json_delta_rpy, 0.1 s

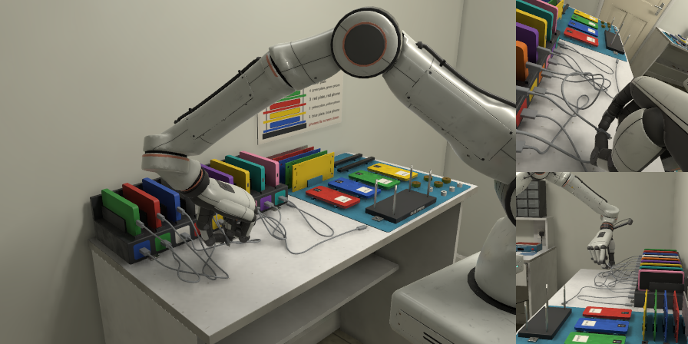R 579 278 50, 19 -4 -98, -19 -98 0, 0, tips 24 53 154, 27 77 156, 9 64 89, -14 61 80, -31 59 72. Base. Camera -288 748 572, 79 -51 -34, -55 -84 -2

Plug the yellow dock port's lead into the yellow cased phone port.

{"arm": {"position": {"x": -3.0, "y": -6.8, "z": 4.0}, "rotation": {"roll": 0.3, "pitch": 0.3, "yaw": 4.1}}}
